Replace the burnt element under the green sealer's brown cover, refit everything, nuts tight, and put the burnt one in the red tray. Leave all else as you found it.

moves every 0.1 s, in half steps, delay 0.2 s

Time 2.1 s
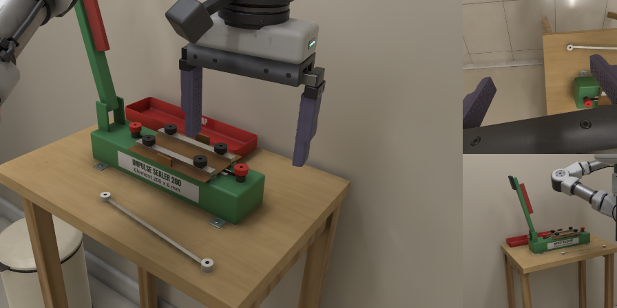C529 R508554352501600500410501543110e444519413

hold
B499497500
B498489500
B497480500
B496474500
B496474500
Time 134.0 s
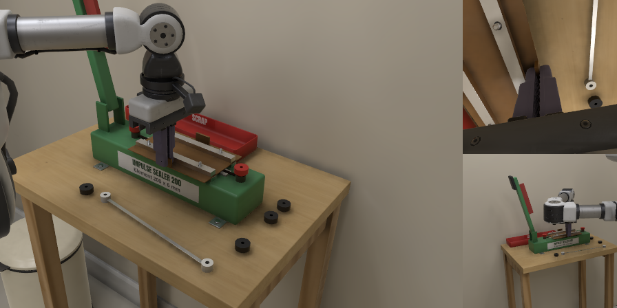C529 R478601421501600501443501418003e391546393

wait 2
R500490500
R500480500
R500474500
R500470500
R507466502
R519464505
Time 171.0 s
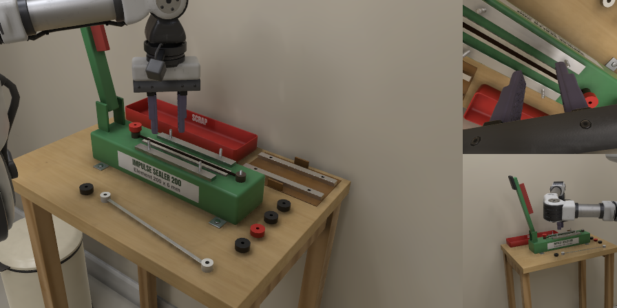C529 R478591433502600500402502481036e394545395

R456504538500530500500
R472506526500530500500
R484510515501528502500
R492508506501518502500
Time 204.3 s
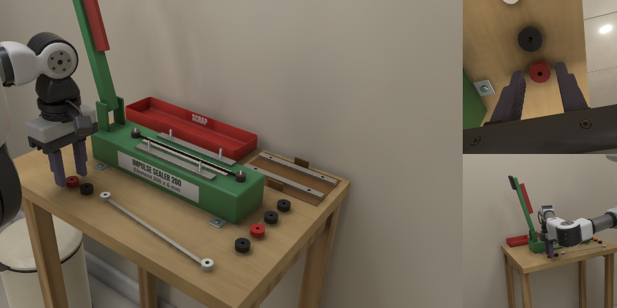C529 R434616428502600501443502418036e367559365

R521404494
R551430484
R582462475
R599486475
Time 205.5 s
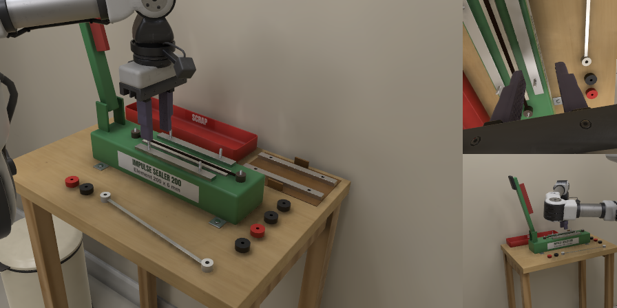C529 R476589427501600500443501418036e392543393

R524500512
R512500506
hold
hold
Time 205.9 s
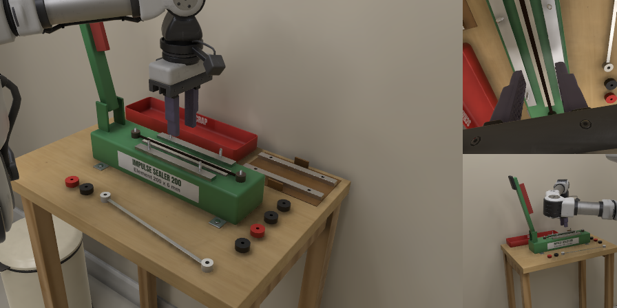C529 R485589431501600500443501418036e400542399

hold
R498514501500500500478
R498528501
R498538501
R498542501
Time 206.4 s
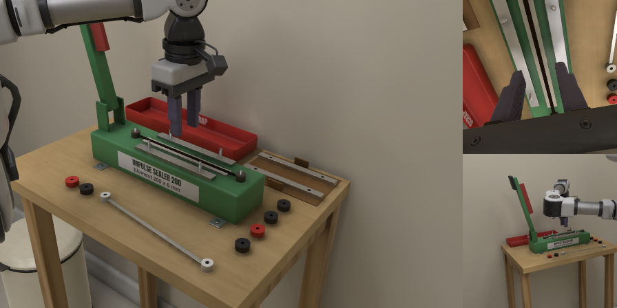C529 R486590432501600501443501418036e401542399

R498540501
R500532500
R500522500
R500514500
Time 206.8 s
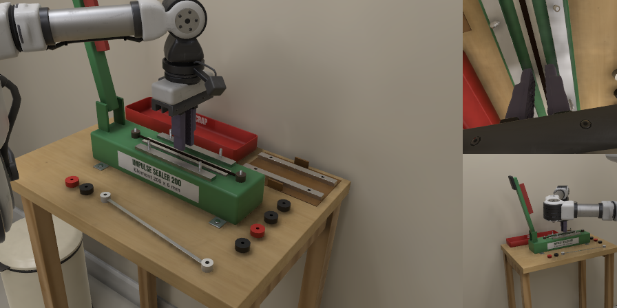C529 R485598432501600501443501418014e400546399

hold
R500502500
hold
hold
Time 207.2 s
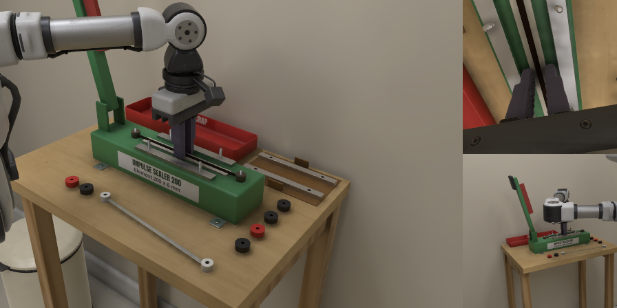C529 R485602432501600501443501418014e400548399

R500500500500500500486
hold
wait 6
R500490500
R500476500
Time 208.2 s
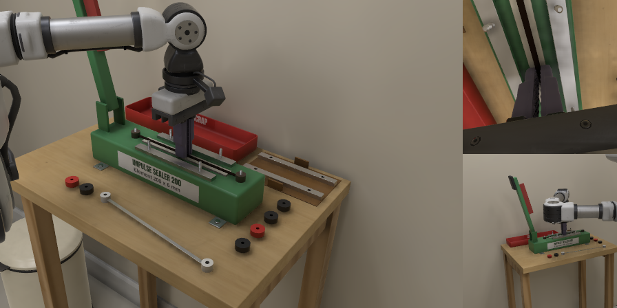C529 R485602432501600501443501418005e400548399

R500468500
R501466504
R505460524
R511456544
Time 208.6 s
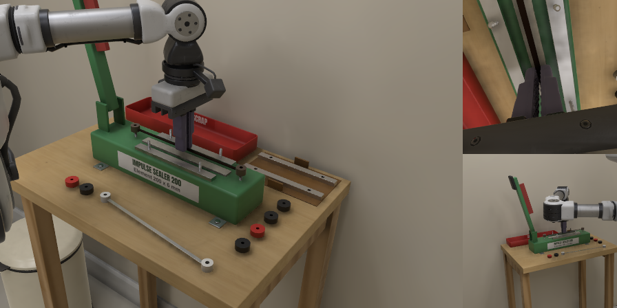C529 R485598432501600501443501418005e400546399

R513470573
R509490598500502500500
R498500607
R488502607
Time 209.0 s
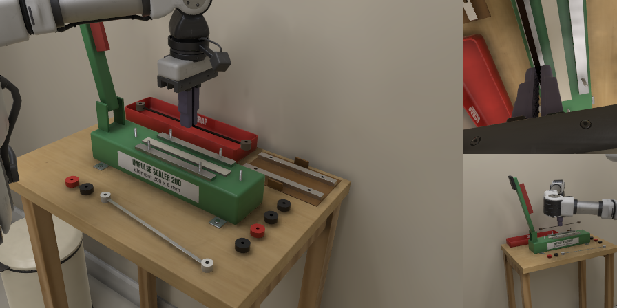C529 R487590439501600500443501418005e406542402

R484502608
R483506606
R483520596
R485538579501502502500
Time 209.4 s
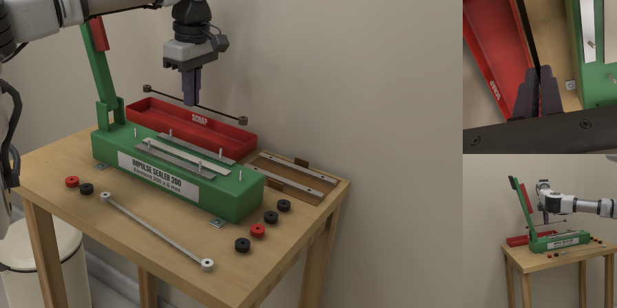C529 R486590465501600500442501418005e417542406

R490550550
R494556522
R498546507
R498530501
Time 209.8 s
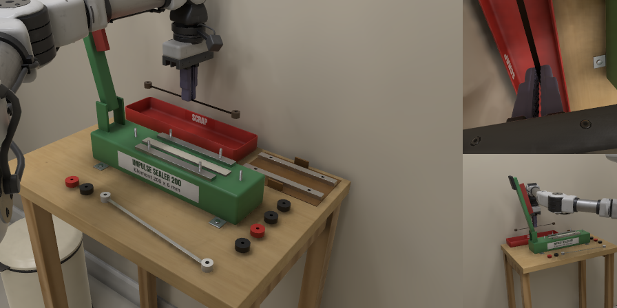C529 R484597482501600500442500419005e428545410

R502514499
hold
R500500500
hold
